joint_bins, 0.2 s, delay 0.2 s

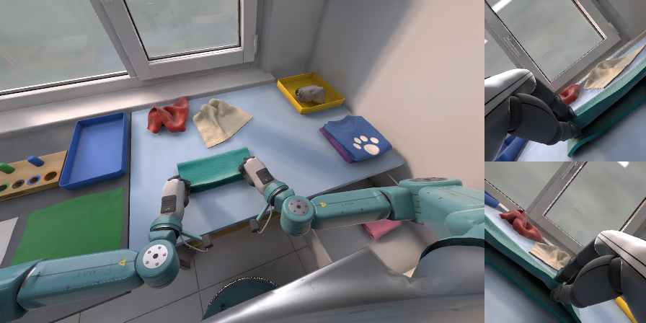R joints 38 48 -76 131 -44 -68 92, 480 -130 738, 62 15 -77, 77 6 63, 0, tips 14 38 126, 21 53 126, 3 50 127. L joints 66 33 -105 125 -35 -86 102, 485 48 738, 61 -18 -77, -77 10 -63, 0, tips 16 -40 125, 22 -53 126, 4 -51 126. Torso joints 163. Base. Head -20 54. Camera 202 -25 1204, 55 -20 -81, -34 -94 0

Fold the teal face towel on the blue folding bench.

126 128 128 130 126 126 127 0 127 119 131 129 136 130 128 135 130 127 128 128 130 127 126 127 0 127 138 131 129 119 130 128 121 129 128 128 128 128 128 128
